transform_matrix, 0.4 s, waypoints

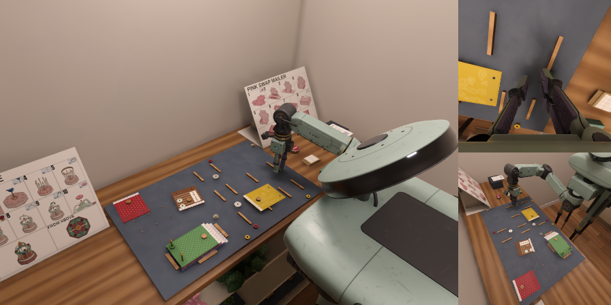R 606 -269 880, 0 0 -100, 28 -96 0, 22. Base. Camera -26 522 1685, 62 -51 -60, -64 -77 1
matrix: 0.959 0.282 0.002 0.606 0.282 -0.959 0.003 -0.269 0.002 -0.003 -1.000 0.880; gripper: 0.022
base: 0.000 0.000 0.000

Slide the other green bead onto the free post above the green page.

matrix: 0.960 0.281 0.005 0.609 0.281 -0.960 -0.004 -0.302 0.003 0.005 -1.000 0.876
